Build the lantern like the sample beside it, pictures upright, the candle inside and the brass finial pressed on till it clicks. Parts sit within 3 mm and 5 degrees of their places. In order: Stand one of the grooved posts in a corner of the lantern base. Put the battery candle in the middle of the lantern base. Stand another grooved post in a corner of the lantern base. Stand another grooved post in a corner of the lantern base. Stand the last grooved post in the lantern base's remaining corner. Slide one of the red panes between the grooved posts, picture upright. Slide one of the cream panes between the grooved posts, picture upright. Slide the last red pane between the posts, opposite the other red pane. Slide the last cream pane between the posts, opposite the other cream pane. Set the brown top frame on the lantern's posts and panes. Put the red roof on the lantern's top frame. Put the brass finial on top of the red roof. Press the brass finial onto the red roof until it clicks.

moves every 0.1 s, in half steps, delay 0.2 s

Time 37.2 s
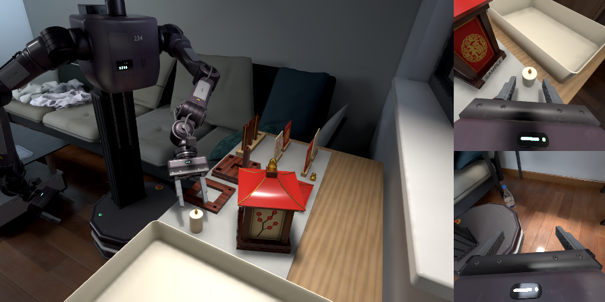C530 R345704468582557500500500400110e300583483 L485624395524562425405500470055e485570523

hold
L504506493
L507516481
L509522473
L511524469
L509522473
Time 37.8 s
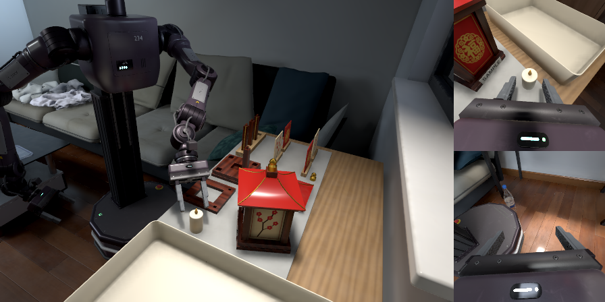C530 R345704468582557500500500400110e300583483 L486627392524562425405500470055e482570521

L507514481
L504506493
hold
hold
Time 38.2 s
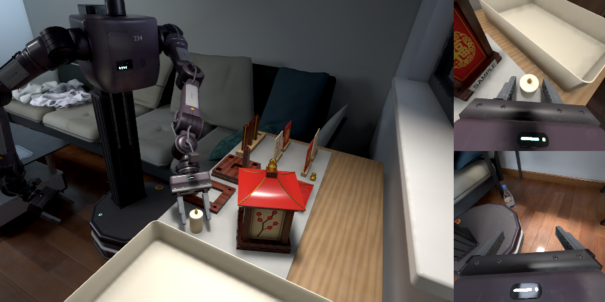C530 R345704468582557500500500400110e300583483 L488631386524562425405500470055e470569513

L500496506499500499460
L500498506499500499460
L499498504500500500460
hold
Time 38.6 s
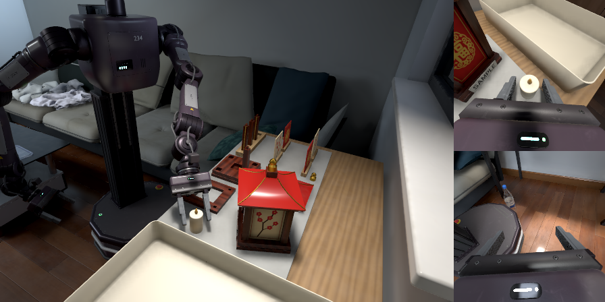C530 R345704468582557500500500400110e300583483 L488631386524561425405500470055e469568513

L499496504499502501460
hold
L500494506500500500500
L497478506
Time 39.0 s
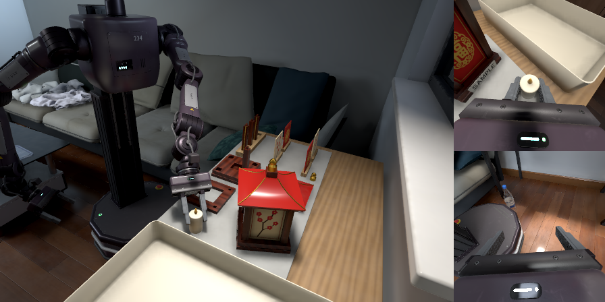C530 R345704468582557500500500400110e300583483 L488632386523561425404500470035e469568513

L500464511500498500500
L502464530500496500500
L501472551500494500500
L501480576500490500500
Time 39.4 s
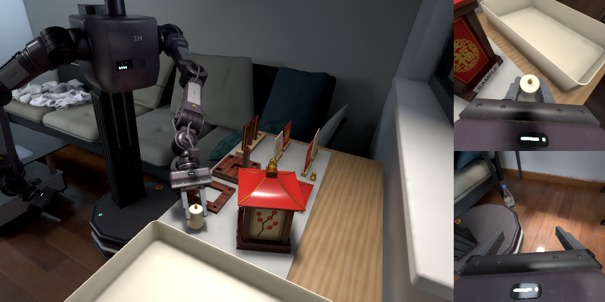C530 R345704468582557500500500400110e300583483 L488627388524562425405500469035e473568515

L503484595500488500500e572528578
L510488604500486500500
L517490606500486500500
L526488603500486500500
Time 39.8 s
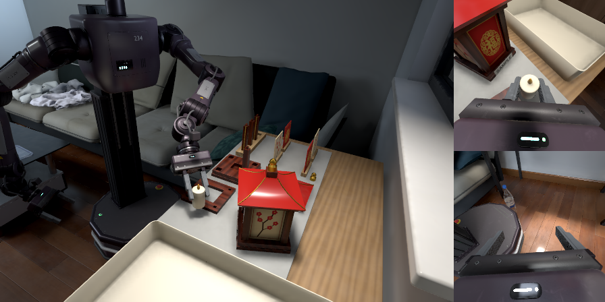C530 R345704468582557500500500400110e300583483 L489623402529562427407500463035e490572529

L534488603500484500500
L541490601500484500500
L547490598500484500500
L554488594500484500500
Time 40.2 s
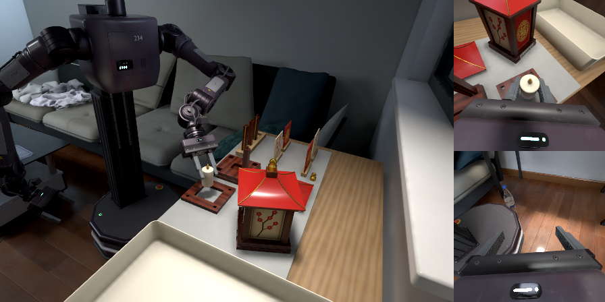C530 R345704468582557500500500400110e300584483 L495620427538561431412500452035e501575547

L561488589500484500500
L567490587501486501500
L568492579501486501500
L559500563500488500500
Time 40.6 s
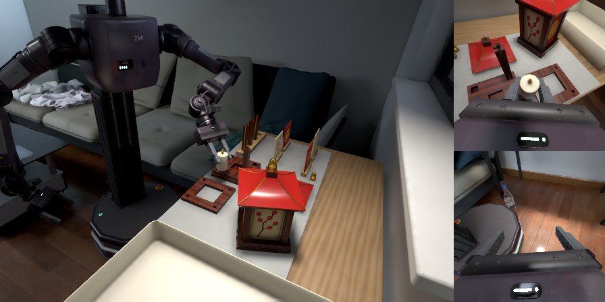C530 R345704468582557500500500400110e300584483 L507618447546561435418500442035e508574565

L545512546500492500500
L527522526500496500500
L513528513
L503520506499498499500
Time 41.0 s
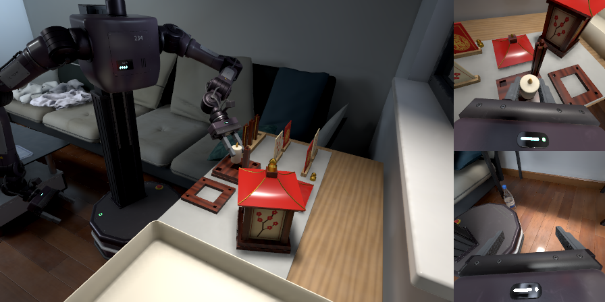C530 R345704468582557500500500400110e300584483 L519619459550562439423500436035e510572577

hold
L500498503
hold
hold
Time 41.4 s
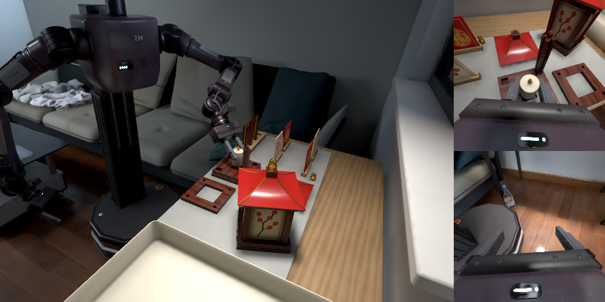C530 R345704468582557500500500400110e300584483 L520623460551561440424500435035e510572579

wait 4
L501504501
L501512501
L500516500
L499518501
hold
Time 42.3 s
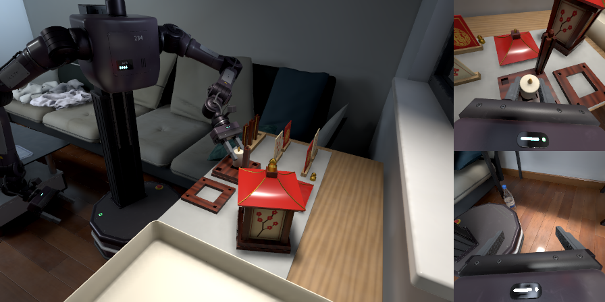C530 R345704468582557500500500400110e300584483 L520623460551561440424500435035e510572579

hold
hold
L500508503
L500518503500500500515
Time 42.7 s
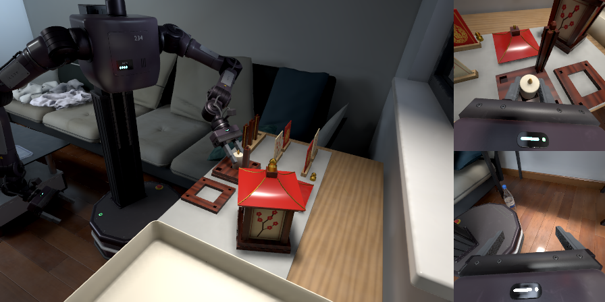C530 R345704468582557500500500400110e300584483 L520626459551561440424500436035e510573579

L500514503
hold
hold
hold
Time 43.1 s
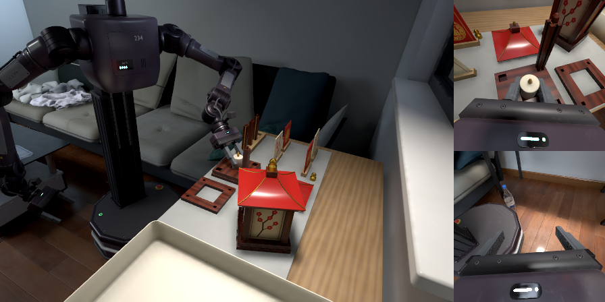C530 R345704468582557500500500400110e300584483 L520629459551561440424500435035e509573578

hold
L499496504
L490488513
L482478527499500501487
L473470549500496503500
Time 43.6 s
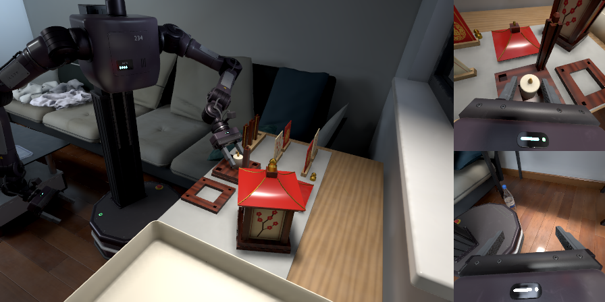C530 R345704468582557500500500400110e300584483 L520629460551561440424500436050e510573578

L469466570501490501500
L475464587501484501500
L483466598503480503500
L499464602503478503500
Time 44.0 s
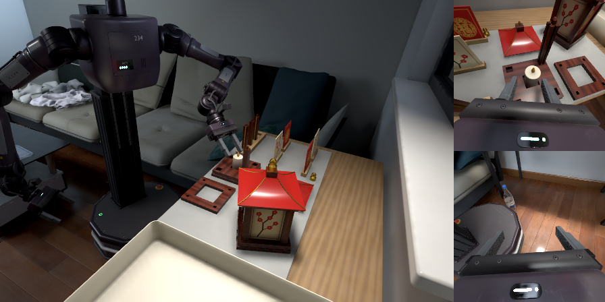C530 R345704468582557500500500400110e300584483 L515623469552562441426499433046e510572586

L513462602503476503500
L529464600503476503500
L544466595503476503500
L551468585503478503500
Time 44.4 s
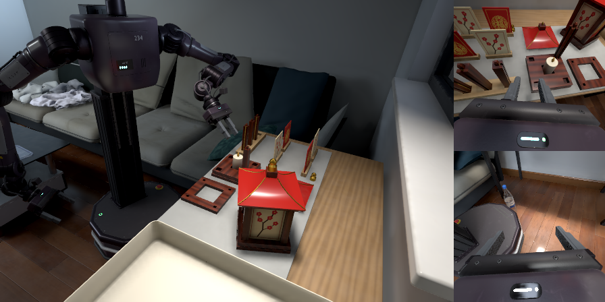C530 R345704468582557500500500400110e300584483 L513616488558564450435499424037e507573598

L554472574503482503500e508450530
L545480554503486503500e512440528
L532486536503490503500e503462520
L516492518e499482507
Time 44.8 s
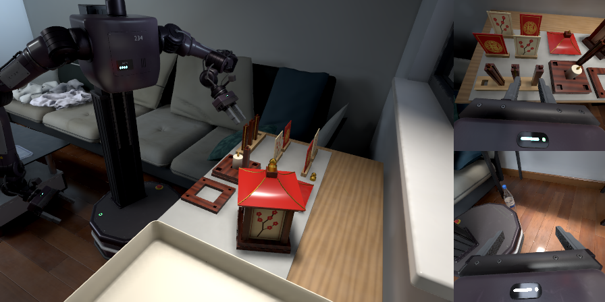C530 R345704468582557500500500400110e300584483 L522609507564566460448499415037e506567606

Le500496503
hold
L499500501
L500500500
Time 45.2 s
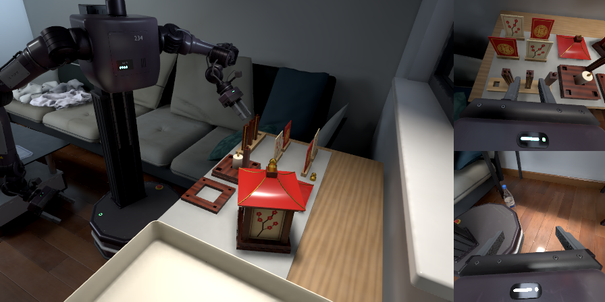C530 R345704468582557500500500400110e300584483 L528606513565567465453500412037e507562609

L508508497
L518518493
L525526488
L527528487
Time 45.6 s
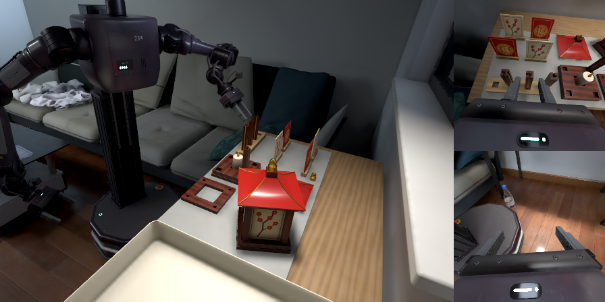C530 R345704468582557500500500400110e300584483 L530608512565567465453500412037e506562609

L524524490499500499500
L518518493
L510510498
L503500500
